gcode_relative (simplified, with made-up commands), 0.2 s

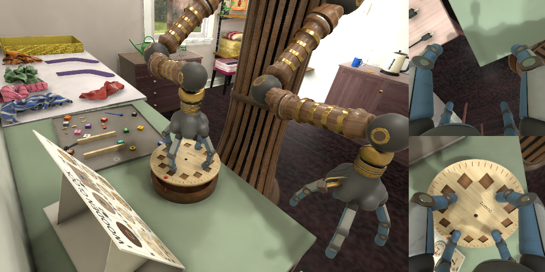R 643 -38 106, 0 0 -100, 0 100 0, 122, tips 0 -72 179, 72 -3 179, 0 70 179, -73 -2 179. L 629 439 106, 0 0 -100, 0 -100 0, 195, tips 0 110 179, 110 0 179, 0 -110 179, -110 0 179. Base. Camera 1187 284 603, -76 -37 -54, -50 86 10

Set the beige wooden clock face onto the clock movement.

T1 G91 G1 X0.2 Y0.6 Z-8.1 A0.0 B0.0 C0.0 S107.5
